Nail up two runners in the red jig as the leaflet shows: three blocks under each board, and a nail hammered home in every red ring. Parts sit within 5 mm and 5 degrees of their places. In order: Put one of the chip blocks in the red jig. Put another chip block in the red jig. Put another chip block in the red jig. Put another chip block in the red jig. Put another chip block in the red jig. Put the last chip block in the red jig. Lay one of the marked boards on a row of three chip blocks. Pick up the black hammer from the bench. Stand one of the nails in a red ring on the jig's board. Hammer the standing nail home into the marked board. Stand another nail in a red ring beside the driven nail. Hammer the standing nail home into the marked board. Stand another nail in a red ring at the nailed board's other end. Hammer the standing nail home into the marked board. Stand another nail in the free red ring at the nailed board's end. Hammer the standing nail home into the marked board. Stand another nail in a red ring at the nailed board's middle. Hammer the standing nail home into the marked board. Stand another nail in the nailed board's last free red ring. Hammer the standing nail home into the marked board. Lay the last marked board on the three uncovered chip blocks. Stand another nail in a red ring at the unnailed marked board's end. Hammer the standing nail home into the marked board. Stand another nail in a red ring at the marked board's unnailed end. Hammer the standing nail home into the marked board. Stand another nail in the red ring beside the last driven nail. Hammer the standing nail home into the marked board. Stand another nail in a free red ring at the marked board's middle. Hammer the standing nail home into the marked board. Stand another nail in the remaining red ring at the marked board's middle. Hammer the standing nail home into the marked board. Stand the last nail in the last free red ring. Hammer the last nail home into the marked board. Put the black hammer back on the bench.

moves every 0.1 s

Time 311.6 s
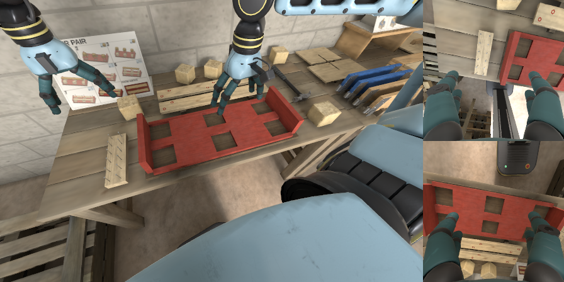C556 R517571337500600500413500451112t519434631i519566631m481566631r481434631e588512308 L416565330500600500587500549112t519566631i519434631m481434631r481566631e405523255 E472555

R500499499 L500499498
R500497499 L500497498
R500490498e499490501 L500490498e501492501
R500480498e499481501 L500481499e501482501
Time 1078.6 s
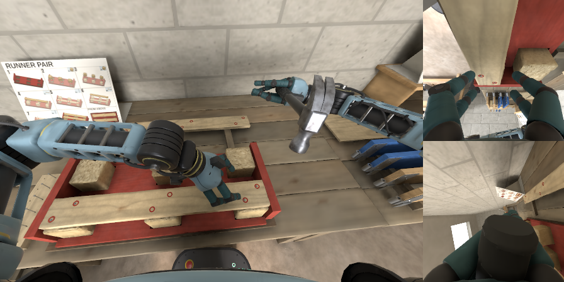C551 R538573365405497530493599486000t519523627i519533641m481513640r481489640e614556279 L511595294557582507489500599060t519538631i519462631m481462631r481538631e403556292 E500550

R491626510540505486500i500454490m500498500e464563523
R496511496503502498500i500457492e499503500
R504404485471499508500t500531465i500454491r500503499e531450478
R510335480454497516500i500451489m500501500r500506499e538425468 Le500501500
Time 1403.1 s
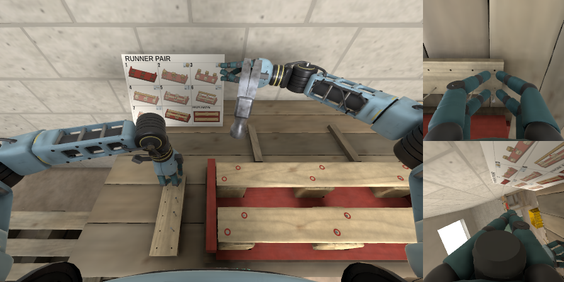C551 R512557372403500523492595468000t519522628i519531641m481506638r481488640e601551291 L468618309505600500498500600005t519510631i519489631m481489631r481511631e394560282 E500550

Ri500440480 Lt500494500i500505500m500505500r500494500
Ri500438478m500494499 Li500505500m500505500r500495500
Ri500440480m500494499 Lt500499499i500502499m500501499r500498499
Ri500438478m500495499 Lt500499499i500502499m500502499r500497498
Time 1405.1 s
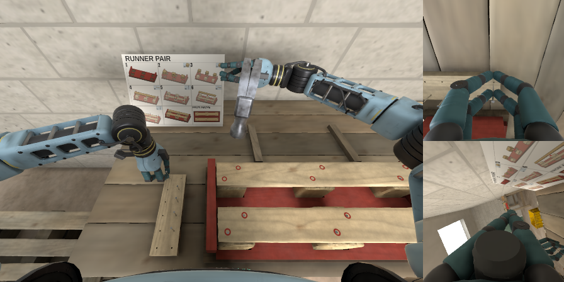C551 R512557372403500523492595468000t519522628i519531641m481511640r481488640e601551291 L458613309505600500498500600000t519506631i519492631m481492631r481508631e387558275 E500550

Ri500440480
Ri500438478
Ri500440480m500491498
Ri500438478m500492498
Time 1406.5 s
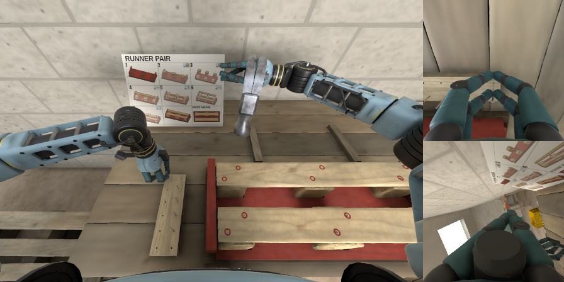C551 R512557372403500523492595468000t519522628i519531641m481511640r481488640e601551291 L458614309505600500498500600000t519506631i519492631m481492631r481508631e387558275 E500550

Ri500440480m500488497
Ri500438478 L500500499
Ri500440480
Ri500438478m500490497
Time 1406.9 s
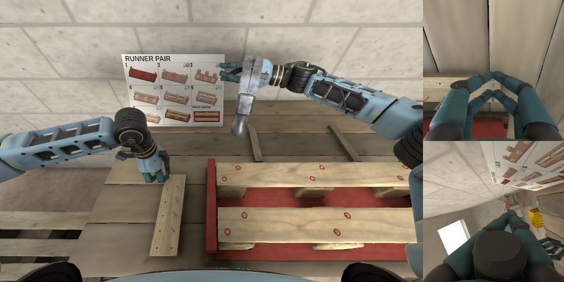C551 R512557372403500523492595468000t519522628i519531641m481510640r481488640e601551291 L458614309505600500498500600000t519506631i519492631m481492631r481507631e387558275 E500550

Ri500440480m500492498
Ri500438478m500492498
Ri500440480m500493498
Ri500438478
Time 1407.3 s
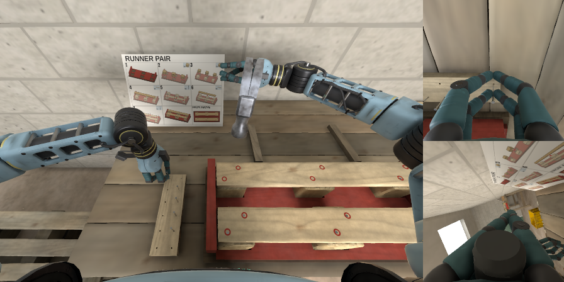C551 R512557372403500523492595468000t519522628i519531641m481509639r481488640e601551291 L458615309505600500498500600000t519506631i519492631m481492631r481507631e387558275 E500550

Ri500440480
Ri500438478m500491498 L499500499
Ri500440480 L499502499
Ri500438478 L500504499
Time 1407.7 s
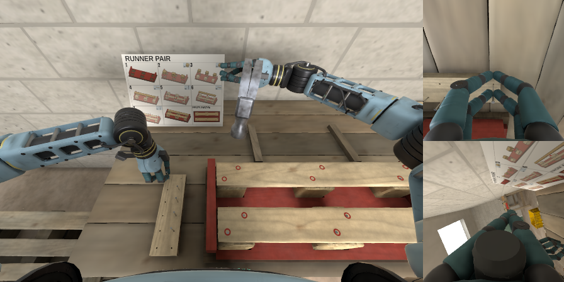C551 R512557372403500523492595468000t519522628i519531641m481509639r481488640e601551291 L458615309505600500498500600000t519506631i519492631m481492631r481507631e387558275 E500550

Ri500440480m500492499 L500504499
Ri500438478m500493499 Lt500498499m500502499r500497499
Ri500440480
Ri500438478
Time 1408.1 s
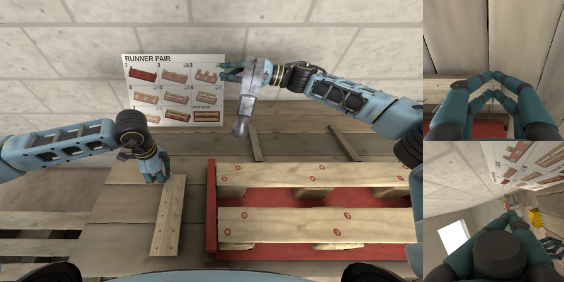C551 R512557372403500523492595468000t519522628i519531641m481514640r481488640e601551291 L458616309505600500498500600000t519506631i519492631m481492631r481506631e387559275 E500550

Ri500440480m500488497
Ri500438478m500487497
Ri500440480
Ri500438478m500490498
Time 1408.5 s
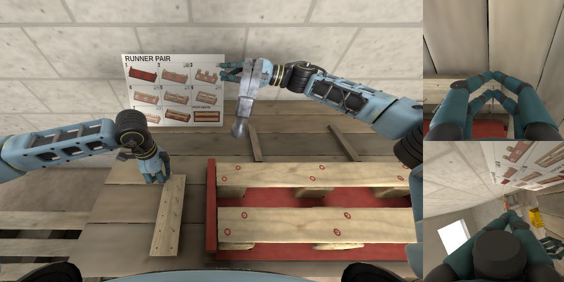C551 R512557372403500523492595468000t519522628i519531641m481510640r481488640e601551291 L458616309505600500498500600000t519506631i519492631m481492631r481506631e387559275 E500550

Ri500440480
Ri500438478
Ri500440480m500491498
Ri500438478m500491498 Lt500501500i500500499m500500499r500501500
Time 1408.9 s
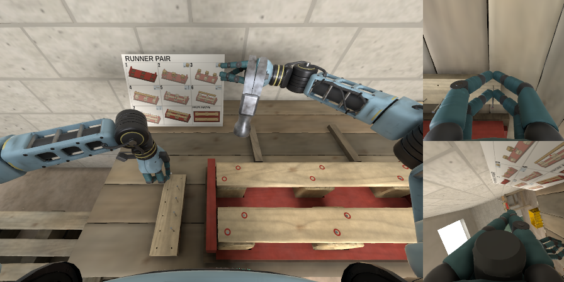C551 R512557372403500523492595468000t519522628i519531641m481513640r481488640e601551291 L458616309505600500498500600000t519506631i519492631m481492631r481506631e387559275 E500550

Ri500440480 Lt500505500i500497500m500496500r500505500
Ri500438478 Lt500508500i500494500m500494500r500508500
Ri500440480m500489497 Lt500507500m500494501
Ri500438478m500488497 Li500496500
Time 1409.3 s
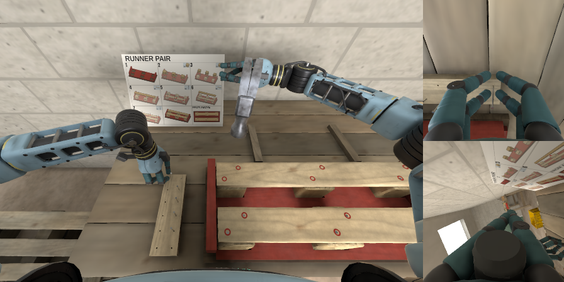C551 R512557372403500523492595468000t519522628i519531641m481511640r481488640e601551291 L458616309505600500498500600009t519513631i519488631m481487631r481512631e387559275 E500550

Ri500440480m500488497
Ri500438478
Ri500440480
Ri500438478
Ri500440480m500491498
Ri500438478
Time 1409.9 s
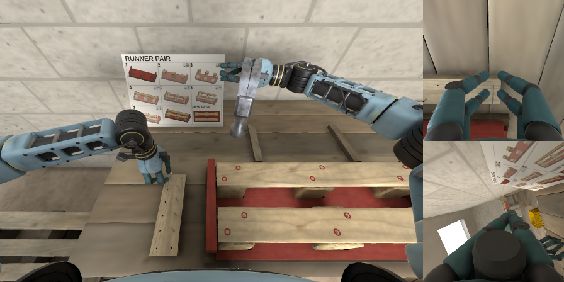C551 R512557372403500523492595468000t519522628i519531641m481509639r481488640e601551291 L458616309505600500498500600012t519514631i519486631m481486631r481514631e387559275 E500550

Ri500440480m500491498
Ri500438478
Ri500440480
Ri500438478
Ri500440480
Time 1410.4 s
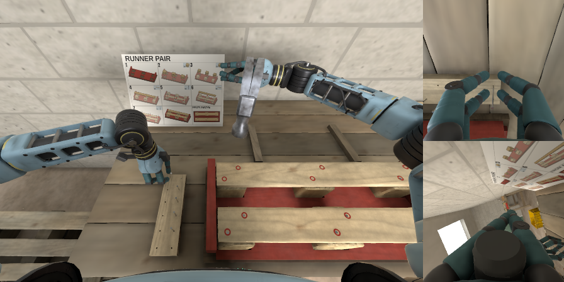C551 R512557372403500523492595468000t519522628i519531641m481511640r481488640e601551291 L458616309505600500498500600012t519514631i519486631m481486631r481514631e387559275 E500550

Ri500438478
Ri500440480
Ri500438478
Ri500440480 L501500498500500498500
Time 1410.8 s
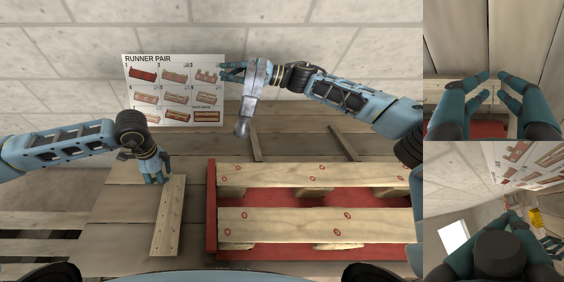C551 R512557372403500523492595468000t519522628i519531641m481510640r481488640e601551291 L458616309505600500498500600012t519514631i519486631m481486631r481514631e387559275 E500550

Ri500438478 L502500498500500496500
Ri500440480 L503502498500500492500
Ri500438478 L504503498500500489500
Ri500440480 L503503498500500490500
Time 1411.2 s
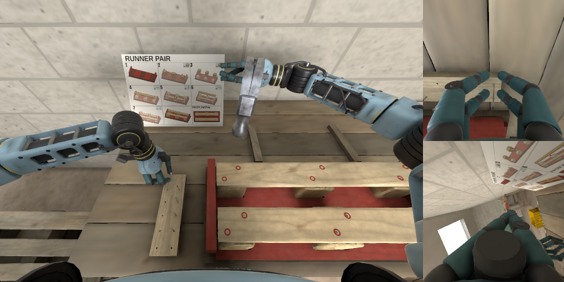C551 R512557372403500523492595468000t519522628i519531641m481510640r481488640e601551291 L459617309513599500498500600012t519514631i519486631m481486631r481514631e385559272 E500550

Ri500438478
Ri500440480
Ri500438478
Ri500440480m500490497 L500499499
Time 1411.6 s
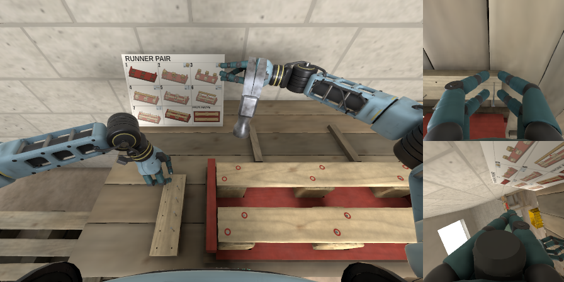C551 R512557372403500523492595468000t519522628i519531641m481510640r481488640e601551291 L460617309518598500498500600012t519514631i519486631m481486631r481514631e384559270 E500550

Ri500438478
Ri500440480
Ri500438478m500491497
Ri500440480m500490497
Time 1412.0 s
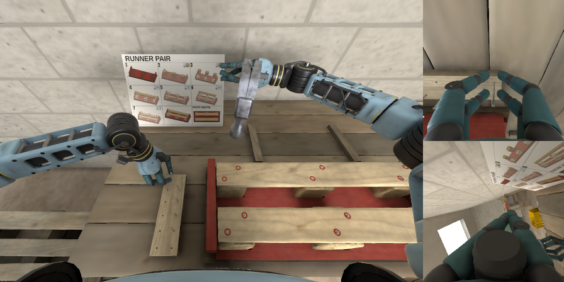C551 R512557372403500523492595468000t519522628i519531641m481507638r481488640e601551291 L460617309518598500498500600012t519514631i519486631m481486631r481514631e384559270 E500550

Ri500438478 Lt500497500i500503500m500504500r500497500
Ri500440480 Lt500495500i500505500m500505500r500496500
Ri500438478 Lt500495500m500505500
Ri500440480 Lt500495500i500505500m500505500r500496500
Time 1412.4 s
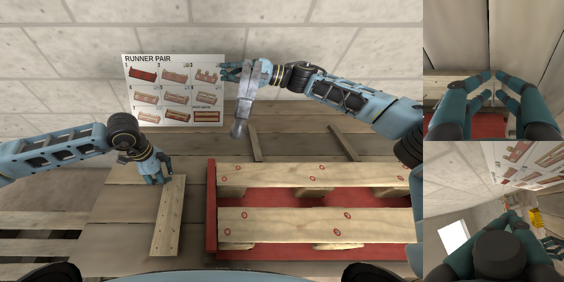C551 R512557372403500523492595468000t519522628i519531641m481506638r481488640e601551291 L460617309518598500498500600004t519510631i519489631m481490631r481511631e384559270 E500550

Ri500438478m500493498 Lt500495500i500505500m500505500r500496500
Ri500440480 Lt500495500i500505500m500505500r500496500
Ri500438478m500493499 Lt500497500i500504500m500502500r500498500
Ri500440480m500494499 Lt500499499i500502499m500503499r500498499
